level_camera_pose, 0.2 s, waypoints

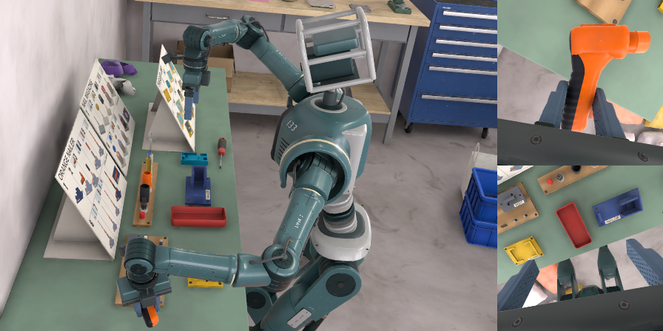R -79 793 1748, 0 100 0, 10 0 100, 110. L -121 1049 1167, 7 95 31, 92 -18 34, 31. Base. Camera 1961, 5 48 87, 99 -11 0
R480698687500600500510500600110 L470762542507595531592482534031 B500500500

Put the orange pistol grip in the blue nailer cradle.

L477757565520587546585461537000
